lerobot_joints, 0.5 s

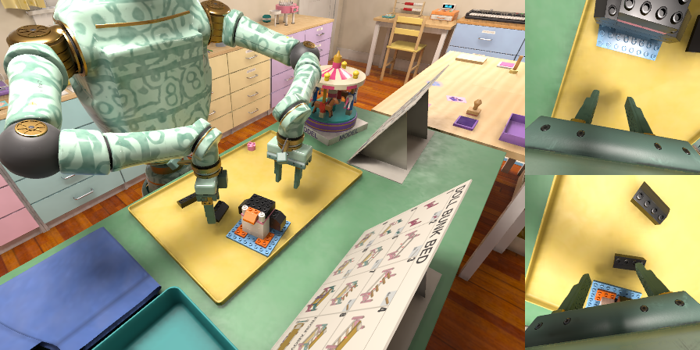R joints 86 27 -103 108 100 -90 66, 411 -87 65, -1 0 -100, -70 71 0, 79. L joints 82 27 -90 90 105 -99 18, 500 113 85, 0 -1 -100, -97 -23 1, 47. Torso joints 305. Base. Camera 883 -382 598, -55 56 -62, 72 69 -1
{"right_j1.pos": 86.0, "right_j2.pos": 27.3, "right_j3.pos": -103.5, "right_j4.pos": 107.8, "right_j5.pos": 99.9, "right_j6.pos": -90.0, "right_j7.pos": 65.9, "right_grip.pos": 72, "left_j1.pos": 81.6, "left_j2.pos": 27.1, "left_j3.pos": -90.0, "left_j4.pos": 90.3, "left_j5.pos": 105.5, "left_j6.pos": -98.8, "left_j7.pos": 17.7, "left_grip.pos": 42, "t1.pos": 304.6, "forward.pos": 0.0, "left.pos": 0.0, "turn_left.pos": 0.0}

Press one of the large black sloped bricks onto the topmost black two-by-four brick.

{"right_j1.pos": 84.5, "right_j2.pos": 22.4, "right_j3.pos": -105.9, "right_j4.pos": 107.2, "right_j5.pos": 97.0, "right_j6.pos": -87.9, "right_j7.pos": 91.8, "right_grip.pos": 72, "left_j1.pos": 79.9, "left_j2.pos": 28.2, "left_j3.pos": -90.0, "left_j4.pos": 90.2, "left_j5.pos": 103.5, "left_j6.pos": -97.4, "left_j7.pos": 16.1, "left_grip.pos": 42, "t1.pos": 304.6, "forward.pos": 0.1, "left.pos": 0.0, "turn_left.pos": 0.0}
